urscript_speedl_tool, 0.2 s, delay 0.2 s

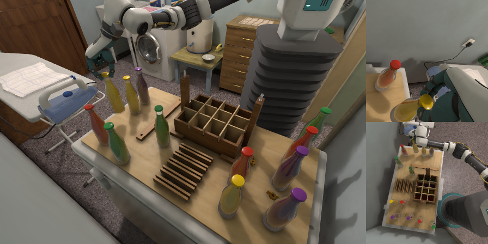R -292 326 585, 0 100 0, -96 0 -28, 19, tips 15 29 124, 23 63 125, 6 64 125, -9 40 58, -21 40 53. Base. Camera 1425, -2 70 71, 100 3 0

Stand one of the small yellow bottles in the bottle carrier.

speedl(in_tool([0.120, -0.006, -0.105, -0.03, 0.02, -0.72]), a=5)
rq_move(244)
set_thumb([0.000, 0.000, 0.000])
set_index([0.000, 0.000, 0.000])
set_middle([0.000, 0.000, 0.000])
set_ring([0.000, 0.000, 0.000])
set_little([-0.002, 0.005, -0.003])
set_base([0.000, 0.000, 0.00])
